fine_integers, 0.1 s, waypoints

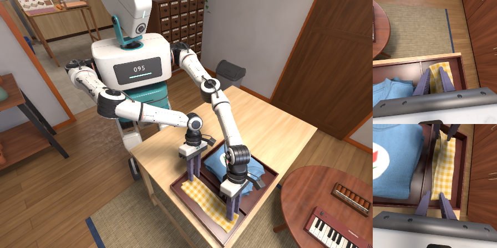R 548 83 793, 39 -14 -91, 30 -91 28, 30. L 749 150 794, 39 -14 -91, 30 -92 27, 30. Base. Camera 866 -103 1504, -63 29 -72, 41 91 1
54839,8293,79319,28248,5258,5348,2998,74854,15009,79448,28336,5215,5327,2991,0,0,0

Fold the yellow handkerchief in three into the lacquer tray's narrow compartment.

54529,8507,80205,28212,5255,5294,2998,74631,15124,80366,28272,5191,5332,2991,-5,-2,-1
